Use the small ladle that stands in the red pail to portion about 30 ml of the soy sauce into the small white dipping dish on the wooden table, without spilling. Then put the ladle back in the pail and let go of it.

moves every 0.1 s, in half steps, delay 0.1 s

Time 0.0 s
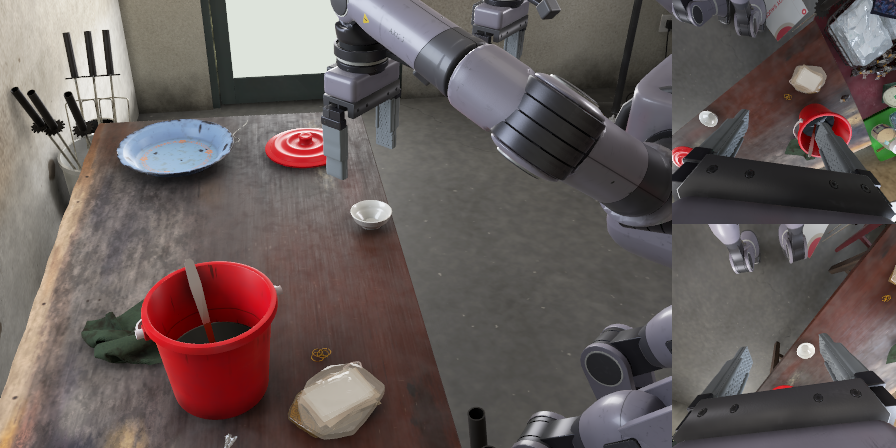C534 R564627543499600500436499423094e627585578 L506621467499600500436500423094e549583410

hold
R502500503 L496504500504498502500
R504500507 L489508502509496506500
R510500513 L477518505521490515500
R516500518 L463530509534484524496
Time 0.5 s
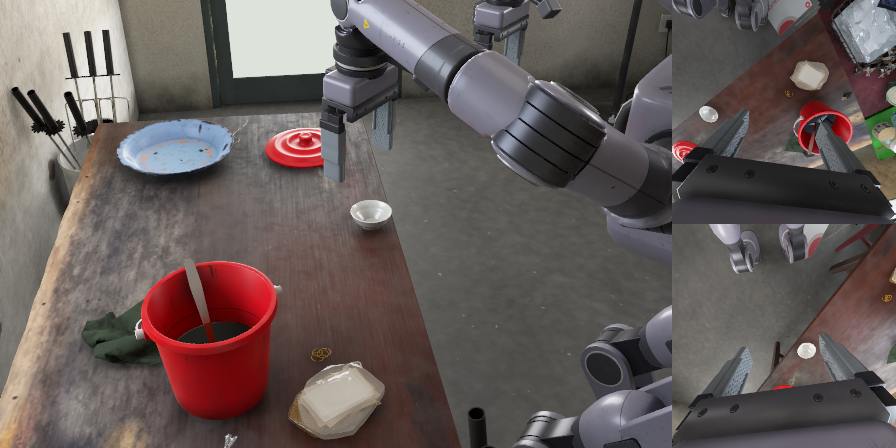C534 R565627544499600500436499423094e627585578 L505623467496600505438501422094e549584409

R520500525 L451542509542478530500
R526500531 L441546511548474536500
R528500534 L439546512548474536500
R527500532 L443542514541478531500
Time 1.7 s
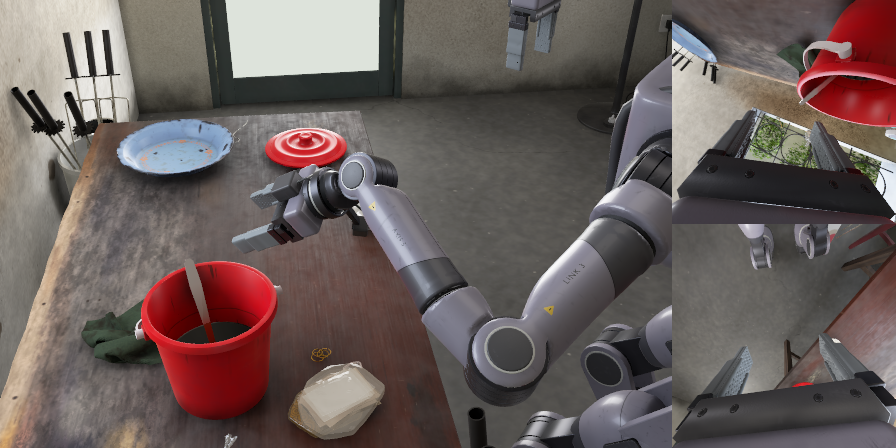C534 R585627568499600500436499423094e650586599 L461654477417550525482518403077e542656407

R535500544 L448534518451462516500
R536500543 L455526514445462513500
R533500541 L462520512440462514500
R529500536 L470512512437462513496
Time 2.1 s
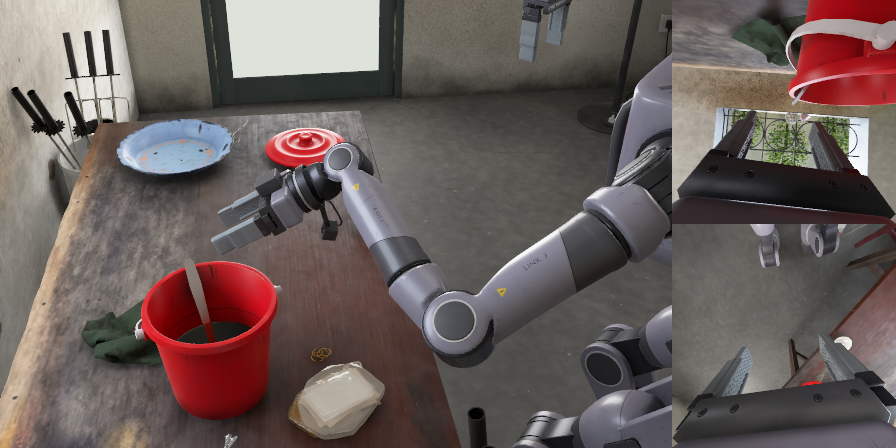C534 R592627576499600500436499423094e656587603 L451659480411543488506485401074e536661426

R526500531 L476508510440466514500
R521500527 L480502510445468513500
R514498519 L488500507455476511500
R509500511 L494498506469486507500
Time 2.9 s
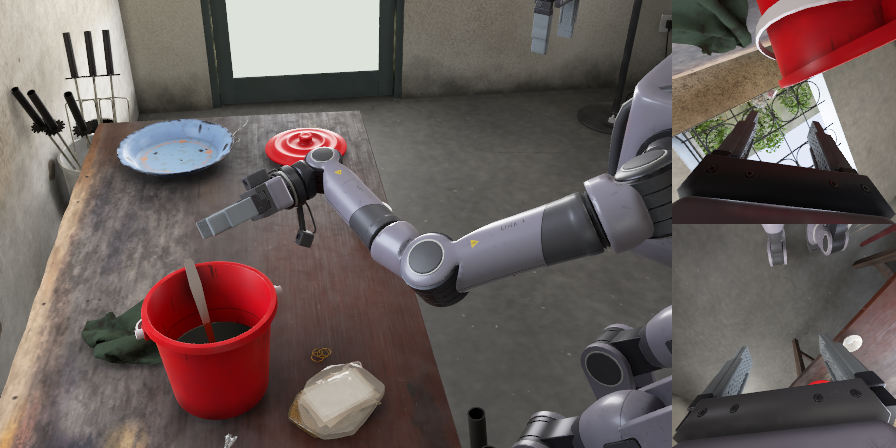C534 R598627584499600500436499423094e664590607 L446660484417514446537442427070e532659454

hold
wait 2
L499502498
hold
hold
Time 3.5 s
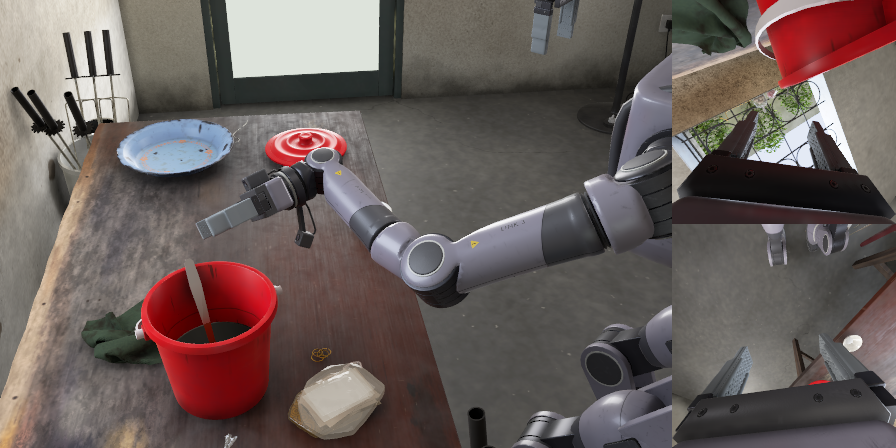C534 R598627583499600500436499423094e664590607 L446660484417514446537443427070e532659453

hold
L493502497500500500460
L485506491500500500460
L474508481500500500460
L466512472
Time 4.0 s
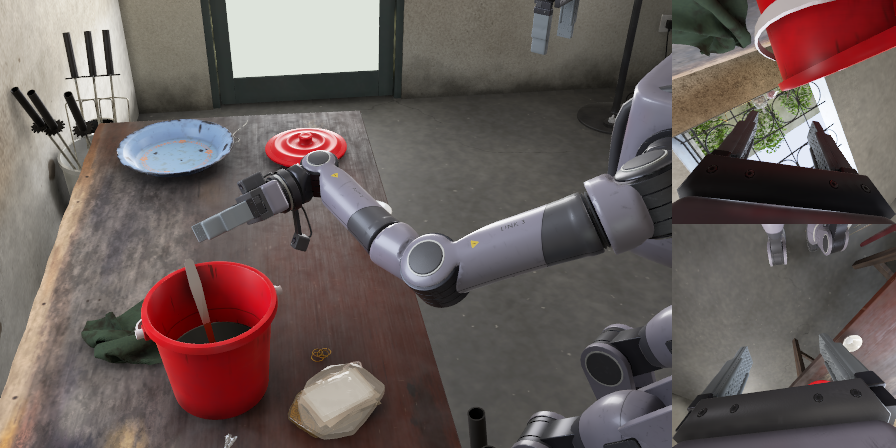C534 R598627583499600500436499423094e664590607 L444661482417514446537443427070e532659454

L468516471
L474518474500502500468
L485518479
L497518483
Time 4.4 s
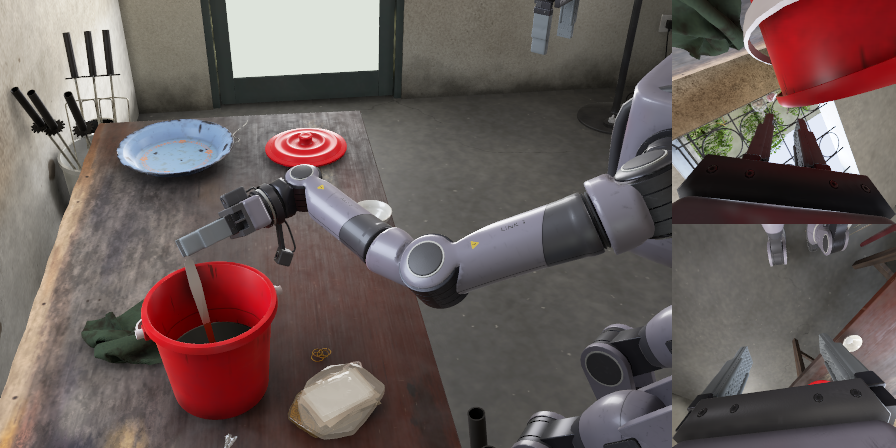C534 R598627583499600500436499423094e664590607 L437665476417514447537443427030e531658452

L504516491
L505512492
hold
L501502497
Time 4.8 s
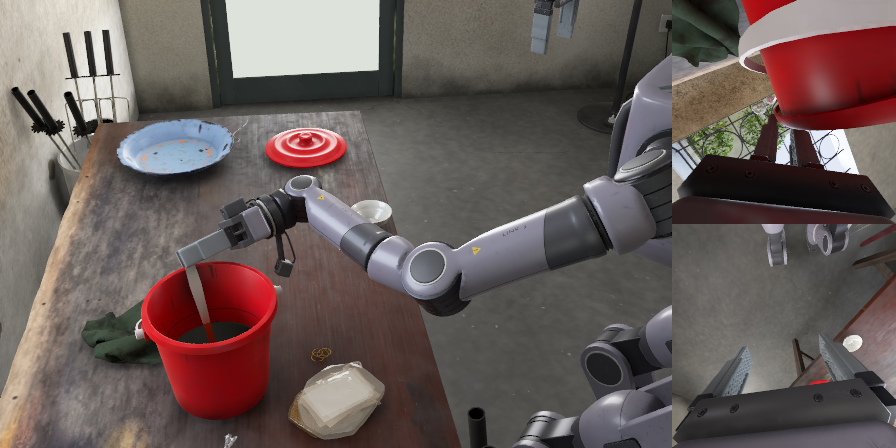C534 R598627584499600500436499423094e664590607 L438667474416514447537443427020e532660450

L501502497500498500480
hold
hold
hold
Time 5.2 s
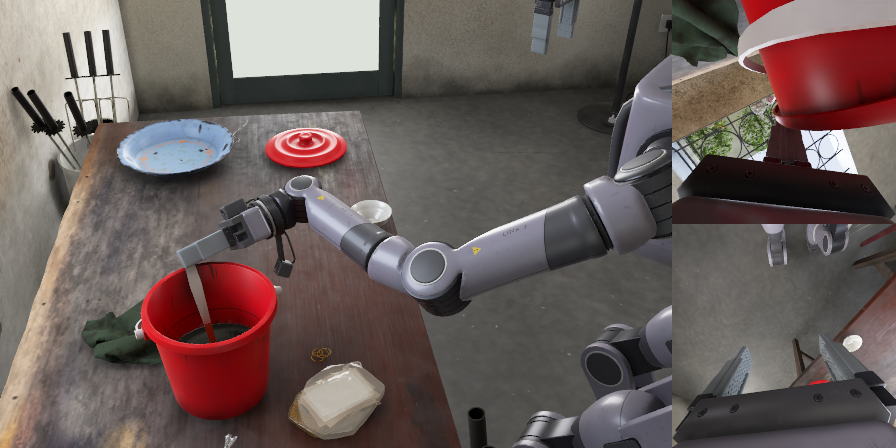C534 R598627584499600500436499423094e664590607 L438667474416514447537443427002e532660450

hold
hold
L502492499504500500500
L503480498508502502500
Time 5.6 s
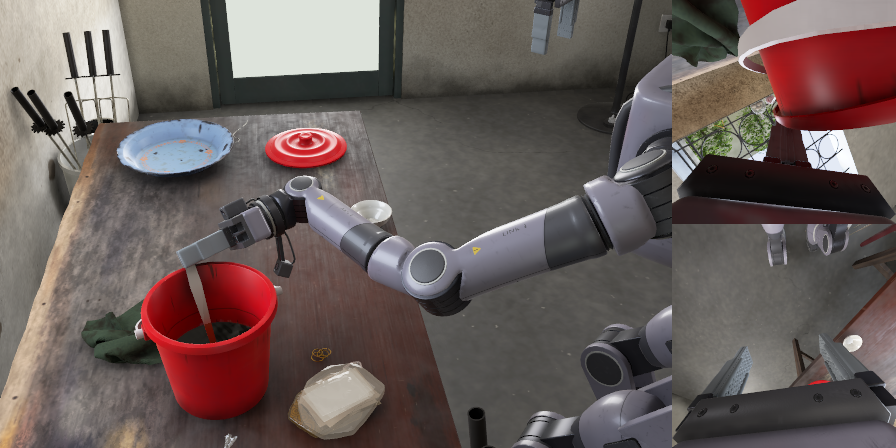C534 R598627584499600500436499423094e664590607 L438667474416514447537443427002e532660450

L503464498513504506500
L504456500514504508500
L504452500512504509500e493486478
L504454500511506507500
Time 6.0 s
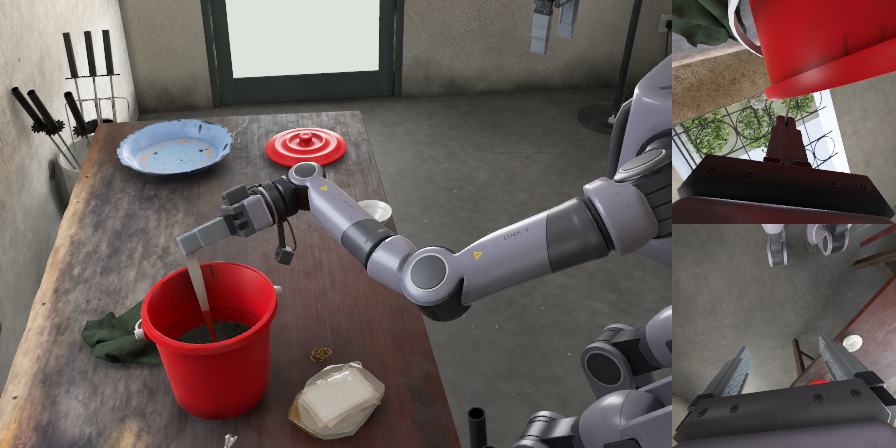C534 R598627583499600500436499423094e664590607 L439660474414516451537452421002e531659446

L503460501509506504500
L504466502506506501500
L502468503502506503500
L502470503501506502500
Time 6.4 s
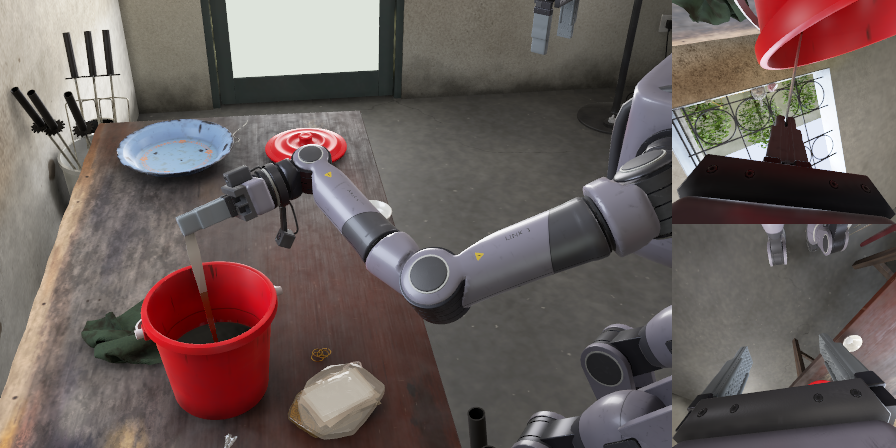C534 R598627584499600500436499423094e664590607 L440651474412516455535457416002e530657442

L503472505501506502500
L503474505500506500500
L501474509
L500476512497506499500
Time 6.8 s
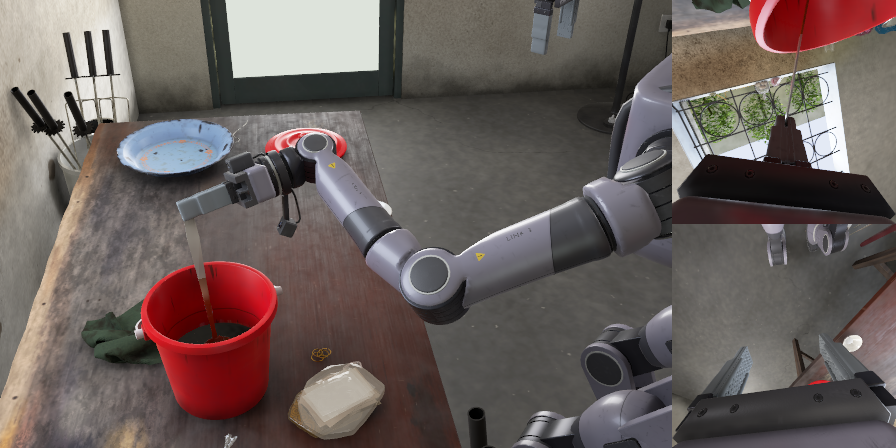C534 R598627583499600500436500423094e664590607 L440645475410516459531458415002e530655441

L502480518493508497500
L501480521489508497500
L498482527486506497500
L497486530483506496500
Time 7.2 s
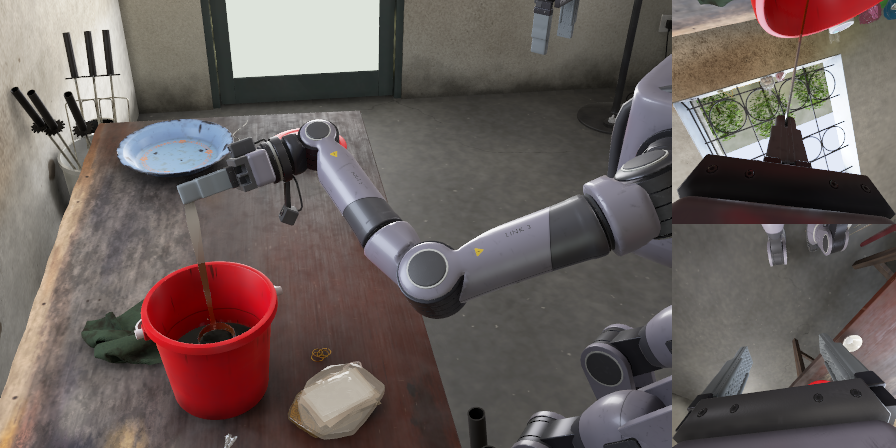C534 R598627583499600500436500423094e664590607 L440641479408515463526453416002e529653441

L499482529485508495500
L499478524488508496500
L500470519492506498500
L501466513494504499500
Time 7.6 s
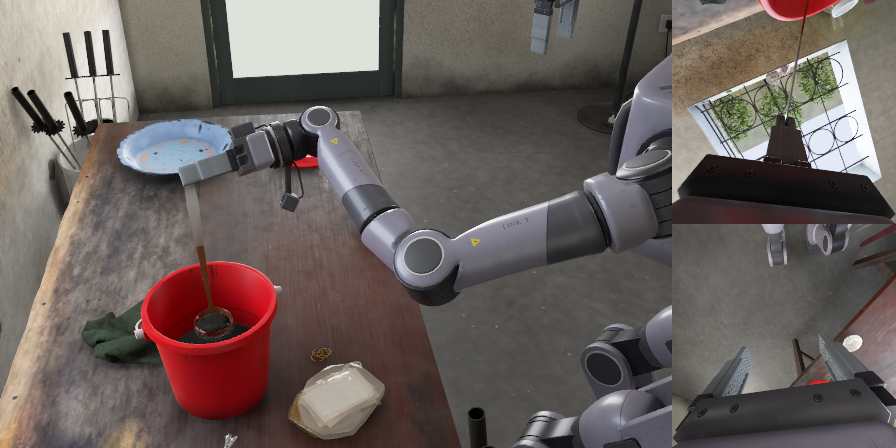C534 R598627583499600500436500423094e664590607 L440637485407514466521444420002e528651445

L502462511497504499500
L503460508500504500500
L503460508500504500500e492478505
L503462508
